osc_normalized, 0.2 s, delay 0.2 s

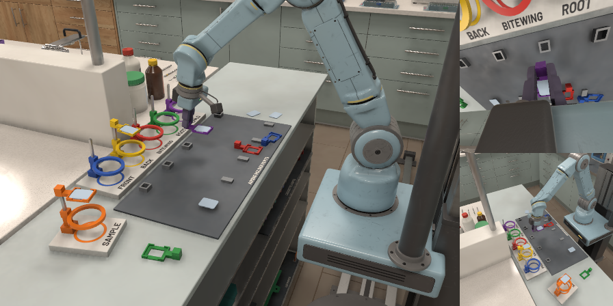R 549 57 999, 18 1 -98, 0 -100 -1, 15. Camera 20 972 1529, 34 -79 -51, -92 -39 -2

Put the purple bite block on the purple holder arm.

[0.177, -0.218, 0.067, 0.002, 0.003, -0.011, 1.00]
